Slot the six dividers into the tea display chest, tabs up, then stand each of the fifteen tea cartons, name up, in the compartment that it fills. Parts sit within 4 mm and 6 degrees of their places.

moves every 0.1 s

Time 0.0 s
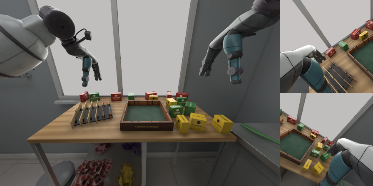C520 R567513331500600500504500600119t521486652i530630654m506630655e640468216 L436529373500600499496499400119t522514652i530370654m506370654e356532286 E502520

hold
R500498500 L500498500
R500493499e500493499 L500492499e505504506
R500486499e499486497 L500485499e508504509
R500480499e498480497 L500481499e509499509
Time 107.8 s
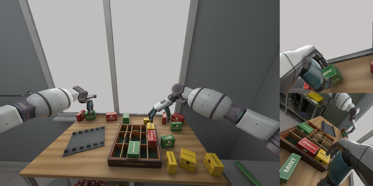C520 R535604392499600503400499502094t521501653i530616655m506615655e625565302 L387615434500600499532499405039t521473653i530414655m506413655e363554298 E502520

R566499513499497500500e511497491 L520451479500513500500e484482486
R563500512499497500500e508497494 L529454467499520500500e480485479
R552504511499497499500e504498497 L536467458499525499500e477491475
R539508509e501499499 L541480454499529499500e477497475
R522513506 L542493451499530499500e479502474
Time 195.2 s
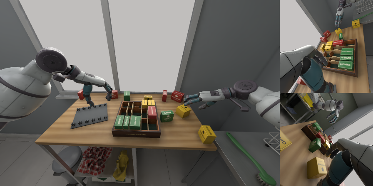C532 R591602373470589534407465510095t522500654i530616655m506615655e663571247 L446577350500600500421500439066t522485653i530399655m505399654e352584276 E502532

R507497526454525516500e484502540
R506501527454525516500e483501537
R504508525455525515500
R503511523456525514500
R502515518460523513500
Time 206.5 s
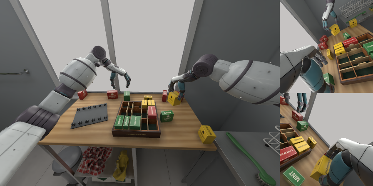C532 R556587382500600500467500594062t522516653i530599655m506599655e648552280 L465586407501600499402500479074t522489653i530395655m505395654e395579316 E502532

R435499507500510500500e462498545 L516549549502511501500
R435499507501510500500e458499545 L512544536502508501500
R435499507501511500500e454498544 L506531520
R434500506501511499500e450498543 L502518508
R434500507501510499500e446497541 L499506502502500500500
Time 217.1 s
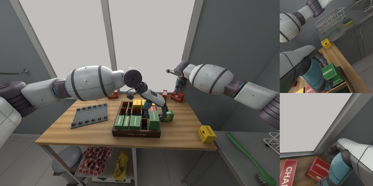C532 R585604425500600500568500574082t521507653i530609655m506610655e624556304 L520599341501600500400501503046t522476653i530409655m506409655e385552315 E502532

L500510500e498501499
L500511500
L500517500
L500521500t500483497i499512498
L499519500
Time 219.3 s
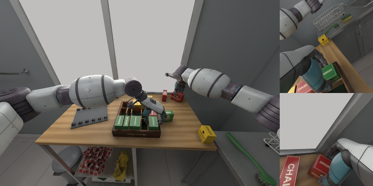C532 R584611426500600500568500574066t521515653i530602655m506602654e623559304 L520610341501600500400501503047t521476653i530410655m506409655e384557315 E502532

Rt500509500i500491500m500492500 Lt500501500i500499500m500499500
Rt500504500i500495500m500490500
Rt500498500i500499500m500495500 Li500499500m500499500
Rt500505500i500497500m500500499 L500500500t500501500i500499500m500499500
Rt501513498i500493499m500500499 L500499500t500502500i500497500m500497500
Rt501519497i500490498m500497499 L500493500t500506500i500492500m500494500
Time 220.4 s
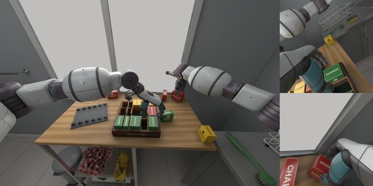C532 R584607425500600500568500574054t521521653i530595654m506596654e624557304 L516601345501600500400501496066t521485653i530399655m505398655e380551313 E502532

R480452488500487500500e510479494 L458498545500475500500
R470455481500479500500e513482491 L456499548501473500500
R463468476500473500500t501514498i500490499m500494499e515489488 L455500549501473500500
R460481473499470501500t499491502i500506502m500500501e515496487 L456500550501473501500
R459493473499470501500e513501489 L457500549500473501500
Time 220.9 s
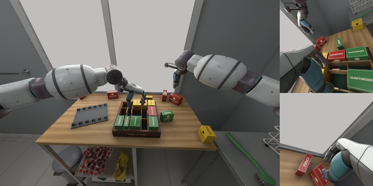C532 R568586415501600501533499594031t522535652i530584653m506589653e631550299 L492600372501600499415500447067t521485653i530399655m505398655e369549305 E502532

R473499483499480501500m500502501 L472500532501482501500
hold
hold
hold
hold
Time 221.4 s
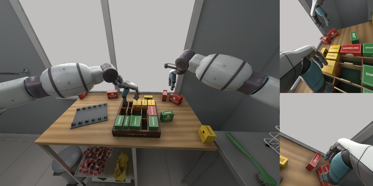C532 R561585410500600500516500599045t521525653i530591655m506590654e632550297 L484600380500600500425500434067t521485653i530399655m505398655e367547303 E502532

hold
R501500501500501500500t500501500i500499500 L497500503500499500500
R503500501500504500500t500497500i500503500m500503500 L494500507500496500500
R508500503500510500500t500494500i500506500m500507500 L485500517500491500500
R513500504500516500500t500490500i500509500m500509500 L475500527500485500500
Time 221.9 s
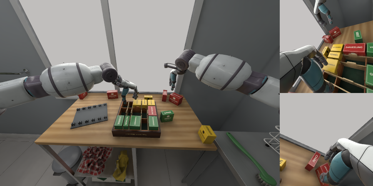C532 R563585411500600500523500597050t521523653i530594655m506594654e632550298 L482600383500600500429500430067t521485653i530399655m505398655e367547303 E502532

R517502507500523500500t500489500i500510500m500510500 L466500537500480500500
R520507508500527499500t500489500i500511500m500511500e489498510 L460500544500476500500e499495499
R522518508500529499500t501491500i500509500m500509500e488502510 L457500547500474500500e502494502
R522528508500528499500e487509510 L457500548501474501500e504496504
R518537506500523499500e488514509 L457500547501474501500e508498506
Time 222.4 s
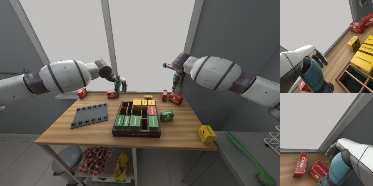C532 R573592414499600500565500576080t521508654i530608655m506609654e627551302 L461600406500600499464499407067t521485653i530399655m505398655e368546303 E502532

R513538505500517499500t500499500e490515507 L458500547501474501500e511497509
R508528503500510499500 L459499546501475501500e514497511
R503515501500504499500 L461501543501476501500e516499513
R500504500 L469504535501480501500e515500511
L477512524501486501500e511504508
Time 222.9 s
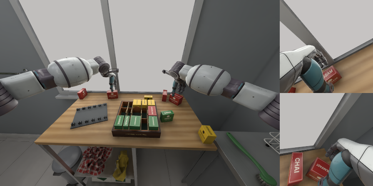C532 R577604416500600500577500564081t521507654i530609655m506609654e624556304 L441601428501600498507498400067t521485653i530399655m505398655e375545309 E502532

R500499500500500500500 L488513514502493501500
L495513505501497501500
L499508501
L500503500
hold
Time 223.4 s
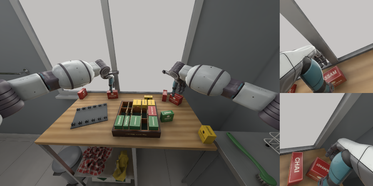C532 R577604416500600500577500564082t521507654i530609655m506609654e624556304 L437606432500600499514499401067t521485653i530399655m505398655e376547310 E502532

hold
R500505501t500502500i500497500m500496500
R500510501500501500500t500504500i500496500m500495500
R501515500i500496500m500495500
R501516500t500504500i500496500m500497500
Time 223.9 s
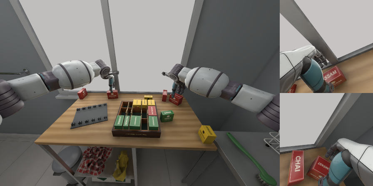C532 R577607416500600500577500563074t522510654i530605655m506604654e624558304 L437606432500600499514499401067t521485653i530399655m505398655e376547310 E502532

R501514500t500499500i500501500m501500500
R500509500t500503500i500498500m500498500
Rt499500500i500499500m500499500
Ri500499500
Rt500505500i500496500m500498500
Rt500501500i500499500m500501500
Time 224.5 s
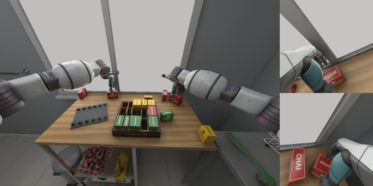C532 R577611416500600500577500563067t521514654i530601655m506602654e624560304 L437606432500600499514499401067t521485653i530399655m505398655e376547310 E502532

Rt500501500i500499500m499500500
Ri500502500m500501500
hold
R500500501
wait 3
R500499500t500503500i500497500m500497500
Rt500506500i500493500m500493500
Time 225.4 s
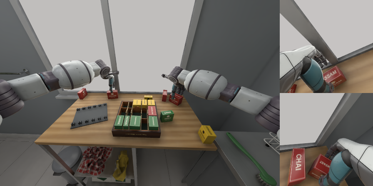C532 R577611416500600500577500563068t521514654i530602655m506602654e623560304 L437606432500600499514499401067t521485653i530399655m505398655e376547310 E502532

Rt500509500i500490500m500490500
R500501500t500509500i500495500m500495500
Rt500499500i500499500m499500500
Rt500505499i500496499m500499499
Rt501512498i500492499m500496499
R500500500t501517498i500489499m501494499
R500497500i500490499
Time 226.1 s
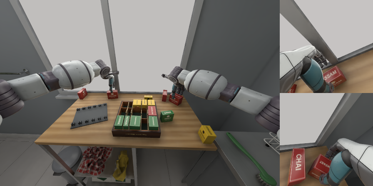C532 R577611416500600500577500563055t521520653i530595655m506595654e623560304 L437606432500600499514499401067t521485653i530399655m505398655e376547310 E502532

R501493500t501517497i500488498m500493499
R500490500
R500490500
R500494500 L500500500
hold
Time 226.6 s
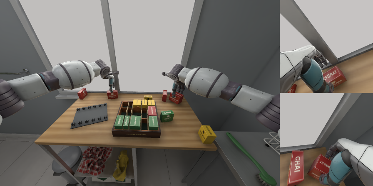C532 R577608416500600500577500563054t521520653i530594655m506594654e624559304 L437606432500600499514499401067t521485653i530399655m505398655e376547310 E502532

hold
R500494500
R499486499e501491500
R496471498500497500500e503484499
R492460495500493500500e504481499
R483456490500486500500e507482496
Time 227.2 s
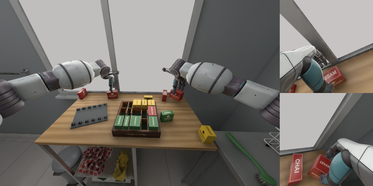C532 R576597415500600500574500567054t521520653i530594655m506594654e625553304 L437606432500600499514499401067t521485653i530399655m505398655e376547310 E502532

R476461486500480500500e510484493
R471474482500476500500
R469488481499474500500
R467497481499473500500
R467499481500472501500
